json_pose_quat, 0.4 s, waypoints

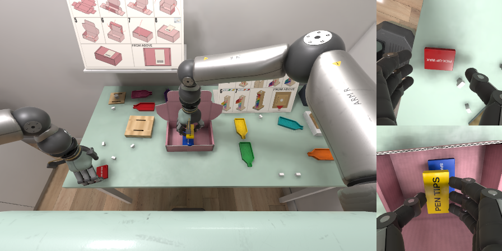R 510 -4 894, 0 0 -100, -1 100 0, 31, tips 0 -27 145, 23 21 146, 0 22 145, -23 20 146. L 338 385 865, -1 0 -100, 96 27 -1, 80, tips 0 49 145, 23 -48 147, 0 -48 146, -23 -48 146. Base. Head 0 56. Camera 125 3 1500, 56 0 -83, 0 -100 0
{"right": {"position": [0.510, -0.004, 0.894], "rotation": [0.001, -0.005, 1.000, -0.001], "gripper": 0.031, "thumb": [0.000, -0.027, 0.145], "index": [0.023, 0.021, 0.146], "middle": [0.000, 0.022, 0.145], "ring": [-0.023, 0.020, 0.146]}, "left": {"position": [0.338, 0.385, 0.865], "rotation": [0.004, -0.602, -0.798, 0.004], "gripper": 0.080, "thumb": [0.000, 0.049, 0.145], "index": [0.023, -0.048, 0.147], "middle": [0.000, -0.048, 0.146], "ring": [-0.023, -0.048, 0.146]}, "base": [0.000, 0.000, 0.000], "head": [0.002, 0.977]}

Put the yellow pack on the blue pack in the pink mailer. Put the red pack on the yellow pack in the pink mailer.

{"right": {"position": [0.511, -0.005, 0.845], "rotation": [0.001, -0.005, 1.000, 0.000], "gripper": 0.017, "thumb": [0.000, -0.019, 0.142], "index": [0.023, 0.014, 0.144], "middle": [0.000, 0.021, 0.145], "ring": [-0.023, 0.013, 0.144]}, "left": {"position": [0.340, 0.384, 0.816], "rotation": [0.004, -0.599, -0.801, 0.005], "thumb": [0.000, 0.050, 0.145], "middle": [0.000, -0.049, 0.146]}}
